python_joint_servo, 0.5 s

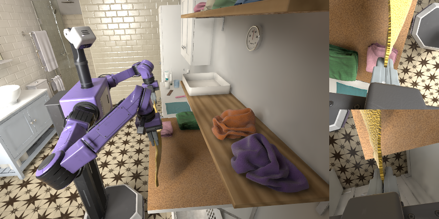R joints 154 92 56 123 -30 -134 -3, 391 -384 1201, 18 3 -98, 98 -7 17, 6. L joints 104 25 102 108 56 122 129, 419 8 1201, 17 -6 -98, -98 7 -17, 3. Torso joints 837. Base. Camera 375 -940 1647, 10 88 -47, 99 -13 -3
right.servo_j([2.680, 1.611, 0.969, 2.142, -0.518, -2.341, -0.061])
right.gripper.move(0.006)
left.servo_j([1.816, 0.435, 1.778, 1.888, 0.984, 2.128, 2.244])
left.gripper.move(0.003)
torso.move(0.837)
base.move(0.000, 0.000, 0.000)

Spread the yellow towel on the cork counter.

right.servo_j([2.631, 1.814, 0.836, 2.313, -0.860, -2.220, -0.150])
right.gripper.move(0.005)
left.servo_j([1.686, 0.455, 1.678, 2.030, 0.840, 2.033, 2.385])
left.gripper.move(0.001)
torso.move(0.838)
